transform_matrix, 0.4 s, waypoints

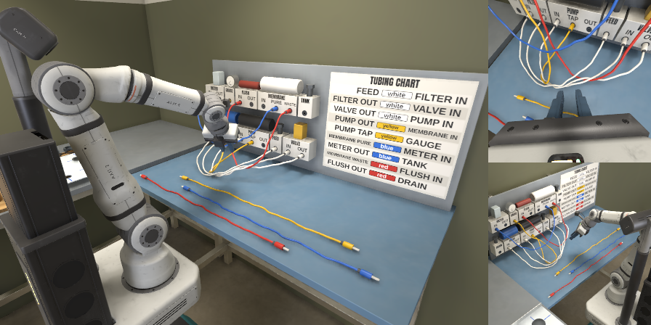R 435 31 160, 54 28 -79, 47 -88 0, 22. Camera -255 -664 531, 68 61 -40, 66 -75 -2
matrix: 0.702 0.467 0.537 0.435 0.372 -0.884 0.283 0.031 0.607 0.001 -0.795 0.160; gripper: 0.022

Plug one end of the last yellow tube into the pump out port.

matrix: 0.440 0.834 0.332 0.406 0.663 -0.551 0.507 0.104 0.606 -0.003 -0.795 0.131
